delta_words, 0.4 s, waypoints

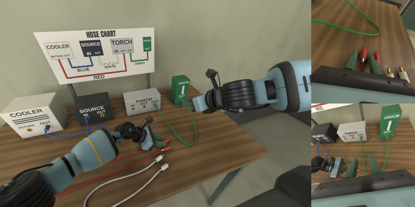R 137 315 420, -39 63 67, 86 0 50, 32. L 33 527 391, 76 61 23, 28 1 -96, 32. Base. Head -19 37. Camera 1394, 0 60 80, 100 0 0

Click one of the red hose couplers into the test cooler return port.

R right 0 L right 7 away 2 tipaway 0 B500500500
